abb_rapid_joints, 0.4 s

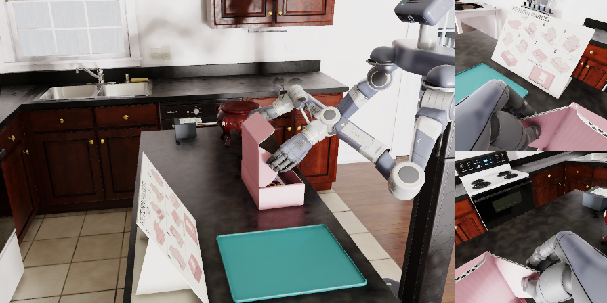R joints 31 43 -50 98 6 -76 92, 633 -156 192, 53 48 -70, 67 -74 0, 0, tips 15 38 123, 21 51 124, 4 52 125, -12 55 121, -27 49 109. L joints 38 54 -70 102 9 -83 113, 614 158 192, 58 -40 -71, -57 -82 0, 0, tips 15 -38 124, 21 -51 126, 5 -53 125, -12 -55 121, -27 -49 110. Torso joints 675. Base. Camera 904 1427 750, -10 -92 -37, -99 12 -2
T_ROB_R: MoveAbsJ [30.8,43.0,-50.3,98.4,6.2,-75.5,92.1], vmax, fine, tool0;
T_ROB_R: g_MoveTo 0.0;
T_ROB_R: Set_thumb [15.1,37.8,123.2];
T_ROB_R: Set_index [21.4,51.5,124.1];
T_ROB_R: Set_middle [3.8,51.5,125.4];
T_ROB_R: Set_ring [-11.9,54.7,120.7];
T_ROB_R: Set_little [-27.5,49.3,109.0];
T_ROB_L: MoveAbsJ [38.0,54.1,-69.7,102.1,8.5,-82.6,113.4], vmax, fine, tool0;
T_ROB_L: g_MoveTo 0.0;
T_ROB_L: Set_thumb [15.0,-38.2,123.8];
T_ROB_L: Set_index [21.2,-50.7,125.7];
T_ROB_L: Set_middle [4.6,-52.8,124.9];
T_ROB_L: Set_ring [-11.9,-55.3,121.3];
T_ROB_L: Set_little [-27.1,-49.3,109.7];
Set_torso [675.3];
Set_base [0.0,0.0,0.0];

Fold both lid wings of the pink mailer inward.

T_ROB_R: MoveAbsJ [23.5,43.1,-51.4,99.2,-2.4,-83.0,101.4], vmax, fine, tool0;
T_ROB_R: Set_thumb [15.5,47.3,120.6];
T_ROB_R: Set_index [20.3,45.9,121.9];
T_ROB_R: Set_middle [4.4,47.2,123.0];
T_ROB_R: Set_ring [-11.9,54.2,120.6];
T_ROB_R: Set_little [-27.2,50.0,109.0];
T_ROB_L: MoveAbsJ [28.8,54.7,-69.7,100.9,2.6,-92.2,122.1], vmax, fine, tool0;
T_ROB_L: Set_thumb [16.8,-50.1,119.4];
T_ROB_L: Set_index [20.1,-40.0,121.5];
T_ROB_L: Set_middle [4.0,-49.4,123.4];
T_ROB_L: Set_ring [-11.7,-54.1,120.9];
T_ROB_L: Set_little [-27.2,-49.3,109.7];
Set_base [0.0,0.1,0.0];
